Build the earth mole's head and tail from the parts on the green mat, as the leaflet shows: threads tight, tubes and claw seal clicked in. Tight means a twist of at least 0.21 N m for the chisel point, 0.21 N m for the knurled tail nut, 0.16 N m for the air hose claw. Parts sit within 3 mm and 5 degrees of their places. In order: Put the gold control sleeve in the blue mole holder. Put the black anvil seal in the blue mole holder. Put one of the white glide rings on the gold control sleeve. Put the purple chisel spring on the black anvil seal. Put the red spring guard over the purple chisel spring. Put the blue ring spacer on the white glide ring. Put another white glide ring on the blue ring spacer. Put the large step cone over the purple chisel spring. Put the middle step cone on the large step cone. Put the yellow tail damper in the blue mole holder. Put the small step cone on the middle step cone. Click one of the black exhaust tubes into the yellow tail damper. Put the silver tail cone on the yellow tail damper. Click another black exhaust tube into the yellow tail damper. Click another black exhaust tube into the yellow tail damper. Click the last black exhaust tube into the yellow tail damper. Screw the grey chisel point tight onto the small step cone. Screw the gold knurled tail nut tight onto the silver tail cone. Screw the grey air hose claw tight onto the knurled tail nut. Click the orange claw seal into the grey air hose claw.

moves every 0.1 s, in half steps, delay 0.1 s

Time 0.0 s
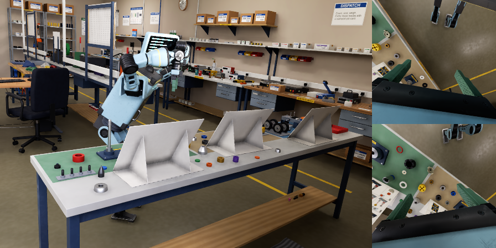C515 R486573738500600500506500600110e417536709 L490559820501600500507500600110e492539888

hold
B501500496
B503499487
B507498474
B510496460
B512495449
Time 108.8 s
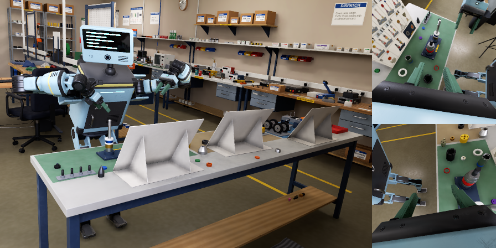C515 R392601675546573551574500433084e291571650 L466576702454573449425500567048e501564800

B507511500
L502500499 B508514500
B509517500
B510519499
B511522499
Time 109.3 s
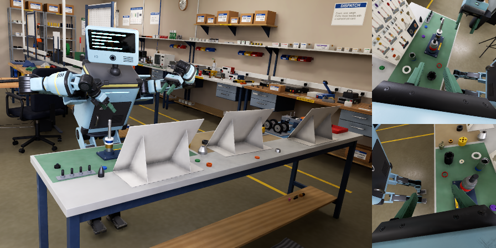C515 R400601676546573551574500433084e297571651 L474576703454573449425500567048e508564801

B513524500
B514525500
B515527500
B516529500
B517532499
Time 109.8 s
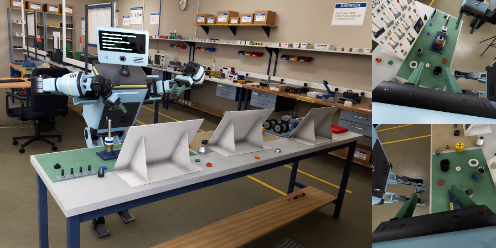C515 R415601679546573551574500433084e312571654 L489576706454573449425500567048e523564804

B518533499
B519534500
B519535500
B520537499
B521538499
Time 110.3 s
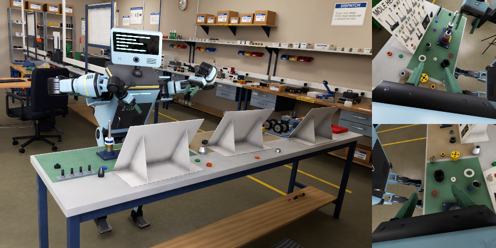C515 R438601683546573551574500433084e337571658 L512576710454573449426500567048e548564808

B521538500
B521539500
B521539499
B521539499
B521539500
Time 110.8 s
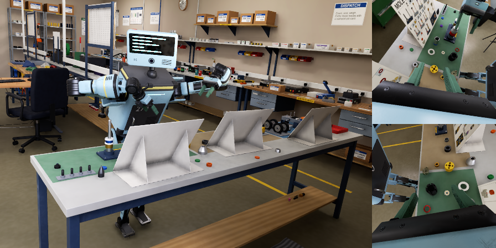C515 R462601687546573551574500433084e361571663 L536576714454573449426500567048e572564812

B522540500
B522539499
B521539499
B520538500
B520538500
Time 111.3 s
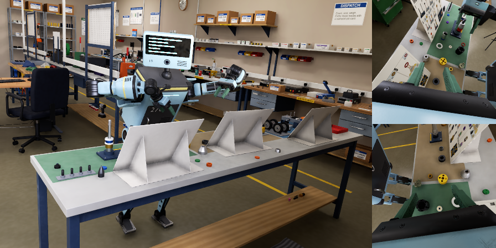C515 R486601691546573551574500432084e384571667 L560576718454573450426500567048e596564816

B520536499
B519535499
B519534500
B518533500
B517530499
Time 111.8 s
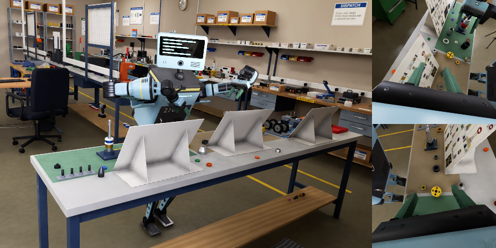C515 R508601695546573550574500432084e406571671 L582576722454573450426500567048e618564819

B515529499
B514527500
B514525500
B513523500
B511521500
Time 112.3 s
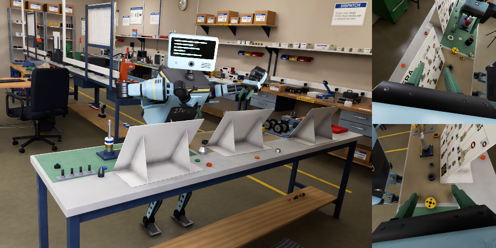C515 R524601697546573550574500432084e422571674 L598576724454573450426500567048e634564822

B510518500
B509515499
B507513499
B506511500
B504508500
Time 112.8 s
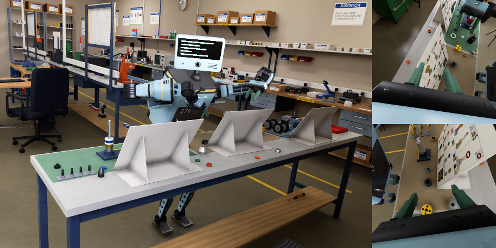C515 R533601699546573550573500432084e431571675 L607576725454573450426500568048e643564823

B503506500
hold
hold
hold
R487518501
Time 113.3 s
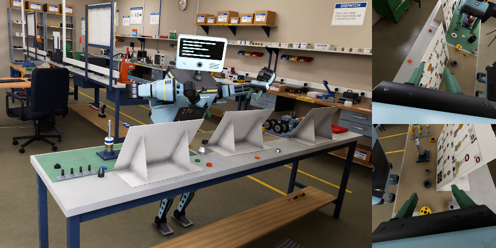C515 R534601699547573550573500432084e432571675 L608576726454573450426500568048e645564823

R473538501
R457558501
R445572504
R438582505
R438584505
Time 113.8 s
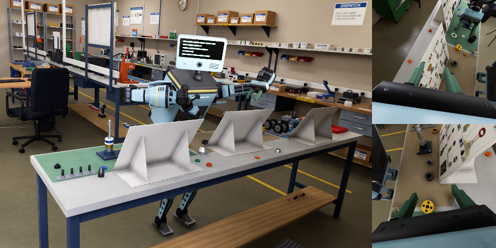C515 R524615700547573550573500432084e423577679 L609576726454573450426500568048e645564823

R440582504498498501500
R442578503
R451566502
R464546502
R482524501
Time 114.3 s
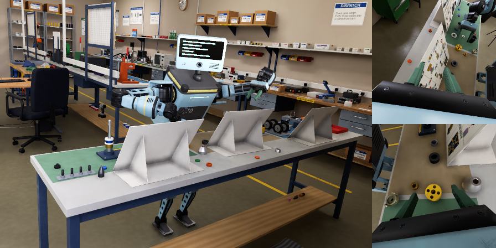C515 R509635701546573550574500433084e410585689 L608576726454573450426500568048e645564823

R496508500
R500500500
hold
R501502502
R507518508
R512536514
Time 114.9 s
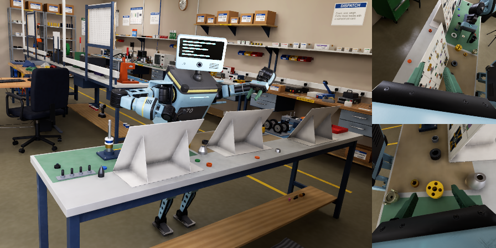C515 R508638702546573550574499433084e408585690 L608576726454573450426500568048e645564823

R516552521
R517558522e525504479
R515552519
R511540512
R507524508
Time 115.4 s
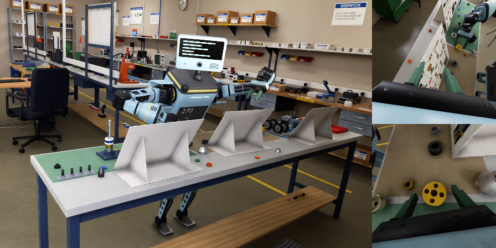C515 R512652707546573550574500433084e414587685 L609576726454573450426500568048e645564823

hold
hold
hold
R500500500500500500460
R500500500500500500460
R500500500500500500460
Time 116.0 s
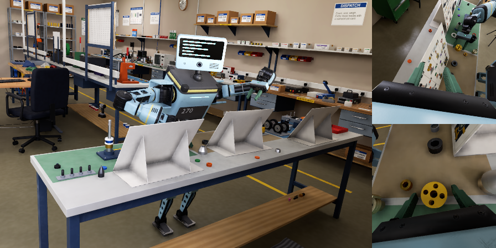C515 R513653707546573550574500433074e415587685 L609576726454573450426500568048e645564823

R500500500500500500460
R500500500500500500490
R500500500500500500490
R501488497500502500490
R505468493500506500500
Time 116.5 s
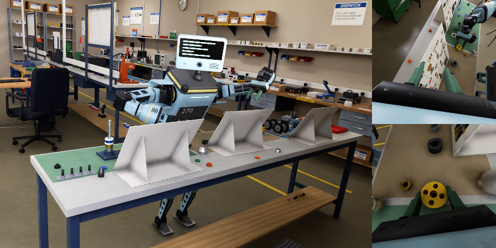C515 R513653707546573550574500433057e415587685 L609576726454573450426500568048e645564823

R515450478500518500500
R531438457500534500500
R543434442502546499500
R545434433502550499500
R546436431500552500500
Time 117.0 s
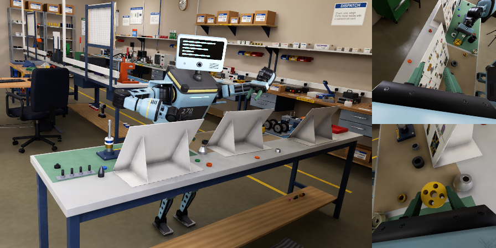C515 R520638696558573535552500414057e413585686 L609576726454573450426500568048e645564823

R545436433500552500500
R543436434501552497500
R540440436501554497500e522474486 Le500502500
R537446443500554500500
R533448449500552500500
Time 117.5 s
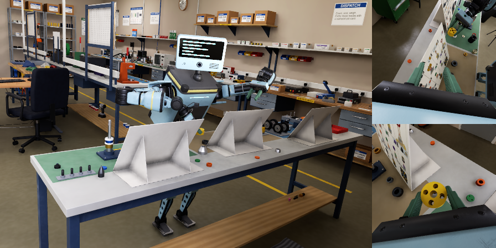C515 R533620677568573500500500400057e418578682 L609576726454573450426500568048e645564823

R528454457500552500500
R525460463500554500500
R520464470500554500500
R517468477500552500500
R515472482502552499500e554466481
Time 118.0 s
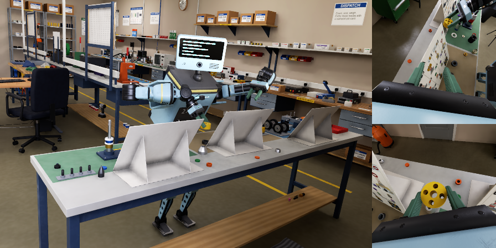C515 R539609667559573467452500412057e430572677 L609576726454573450426500568048e645564823

R514474483502554499500e564460483
R512474484500554500500e569462484
R512474484500552500500e573466487
R509478488500546500500e567466492
R507482492500536500500
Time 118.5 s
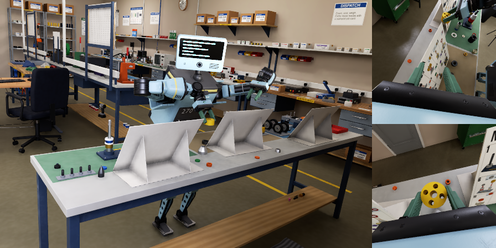C515 R542602663538573443417500444057e447562673 L609576726454573450426500567048e645564823

R504490495500524500500
hold
hold
hold
R499492487
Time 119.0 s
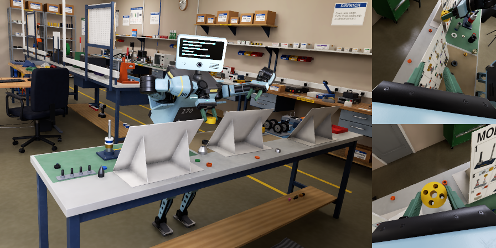C515 R543601662532573439411500454057e452560673 L609576726454573450426500568048e645564823

R499484469
R497472449
R496464436
R497460429
R496462431
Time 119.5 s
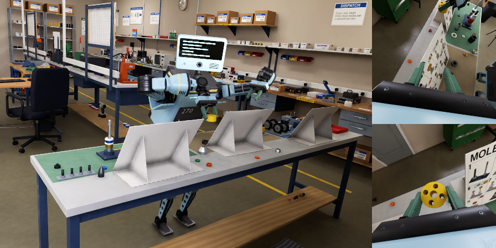C515 R542593648532573440411500454057e449560673 L609576726454573450426500568048e645564823

R496468445
R497478463
R499488482
R500496496e499492503
R500500500
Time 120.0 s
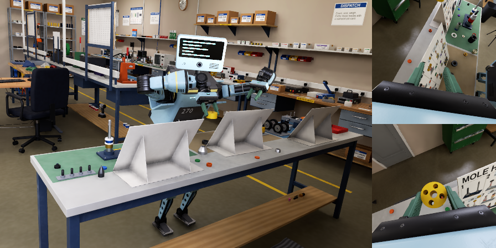C515 R542588639532573440411500453057e448559673 L609576726454573450426500568048e645564823

hold
hold
hold
B500502500
B500508500
B500516500
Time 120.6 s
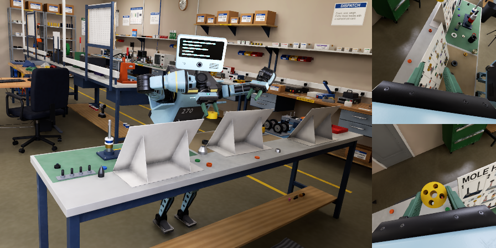C515 R542588639532573440412500453057e448559674 L609576726454573450426500568048e645564824

B500524500
B500528499
B500530499
B500528500
B500523500
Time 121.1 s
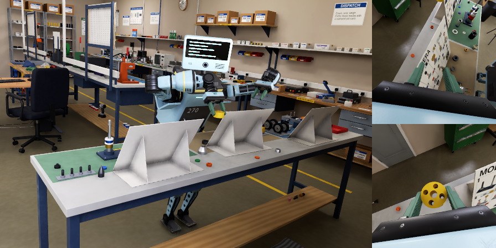C515 R554588649532573440411500454057e460559683 L621576735454573450426500568048e657564833

B500517500
B500509500
hold
hold
hold
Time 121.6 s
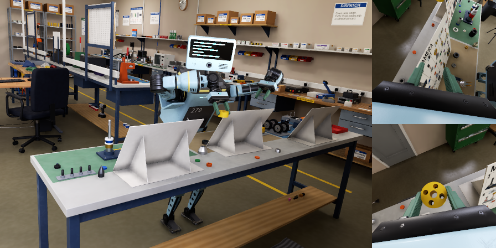C515 R558588652532573440411500454057e464559686 L625576738454573450426500568048e661564836

hold
hold
hold
hold
L503498496
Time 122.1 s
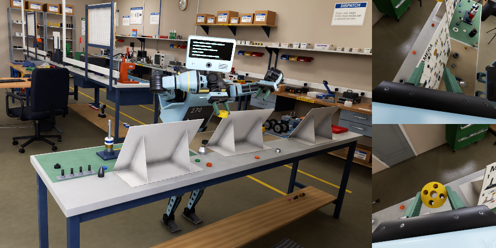C515 R557588652532573440411500454057e464559686 L625576738454573450426500568048e661564836

L517494486
L535488469
L558488449
L575494437
L584514437
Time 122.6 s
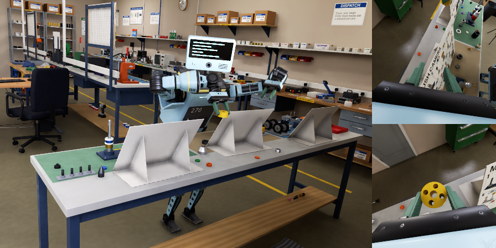C515 R557588652532573440411500454057e464559686 L635573730453573450426499568048e660564829

L584536441
L579558453e491518455
L572576464499498498500
L563588474
L554596481
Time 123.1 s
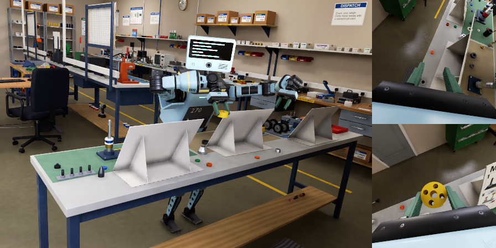C515 R557588652532573440411500454057e464559686 L657590717454573450426499568048e657570813

L545600491
L538604499
L527606508
L516608516
L507606524
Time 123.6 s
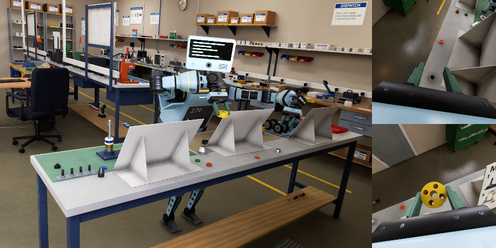C515 R557588652532573440411500454057e464559686 L666619717454573450426500568048e659584814

L502602529e509544536
L499584526e507532533
L496558518e504520523
L496532509e501512513
L499508503
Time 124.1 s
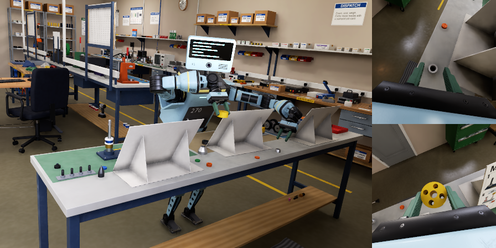C515 R557588652532573440411500454057e464559686 L665638723454573450426500568048e661592820

hold
hold
L494526494
L487556489
L481572483
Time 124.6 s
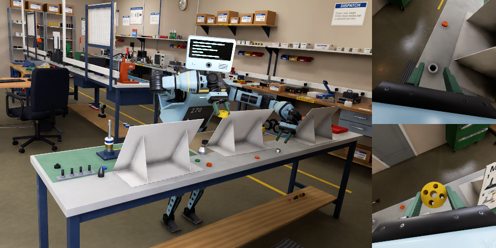C515 R557588652532573440411500454057e464559686 L664644722454573450426500568048e660595819

L482566480
L487546489
L495522496
hold
hold
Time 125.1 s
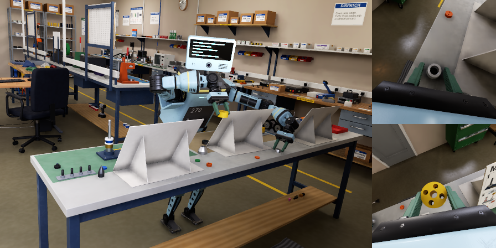C515 R557588652532573440411500454057e464559686 L661654719454573450426500568048e658600816

hold
L500500500
L499500498500500500460
L499500498500500500460
L500500500500500500460
L500500500500500500465
L500496500
